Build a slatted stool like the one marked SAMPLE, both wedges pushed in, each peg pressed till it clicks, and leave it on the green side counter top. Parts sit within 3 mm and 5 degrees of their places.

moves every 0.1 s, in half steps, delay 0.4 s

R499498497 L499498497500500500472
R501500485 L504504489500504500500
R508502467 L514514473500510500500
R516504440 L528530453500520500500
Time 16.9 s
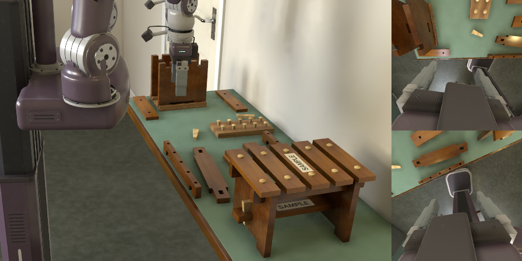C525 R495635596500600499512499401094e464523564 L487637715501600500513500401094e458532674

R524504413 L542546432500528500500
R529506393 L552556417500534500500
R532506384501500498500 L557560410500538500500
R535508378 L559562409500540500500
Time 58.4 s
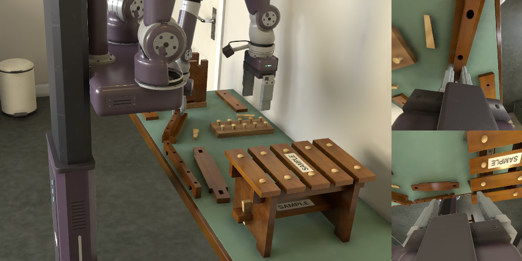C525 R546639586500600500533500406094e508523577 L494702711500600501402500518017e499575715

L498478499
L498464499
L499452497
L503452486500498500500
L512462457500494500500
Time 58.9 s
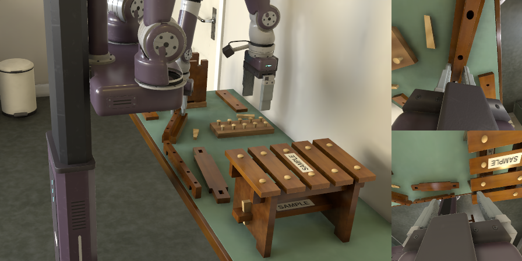C525 R546639586500600500533500406094e508523577 L494701710500600501402500518028e499575715

L522474425498490499500
L529486398498488499500
L534494385499486502540
L534498380499484502540
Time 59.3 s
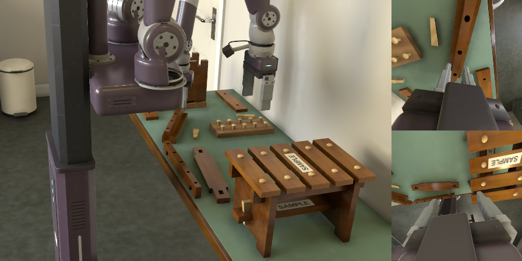C525 R546639586500600500533500406094e508523577 L495692709500600501402500518028e498566713

L534500380498484499540
L533502382499484497512
L534506385498484499500
L534514385496484499500
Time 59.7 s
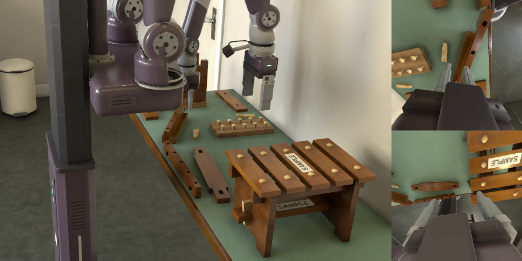C525 R546639586500600500533500406094e508523577 L501689690500600501400499509030e510563694

L536524385496484499500
L534534391498484499500
L531540400498486499500
L525540415498488499500
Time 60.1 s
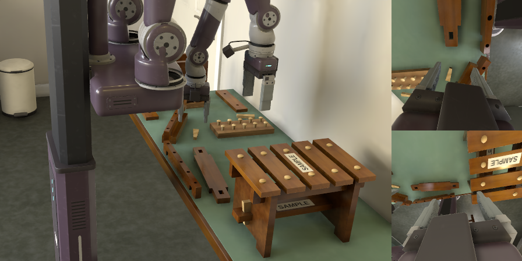C525 R546639585500600500533500406094e508523577 L509690664500600502400500497073e520564664

L520534435498490499500
L513524454498492499500
L509516471
L505508487
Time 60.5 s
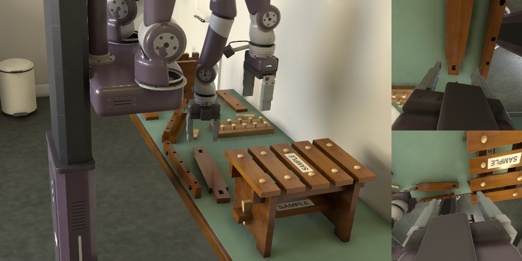C525 R546639585500600500533500406094e508523577 L516697640500600502401500486073e519570638

hold
hold
hold
hold
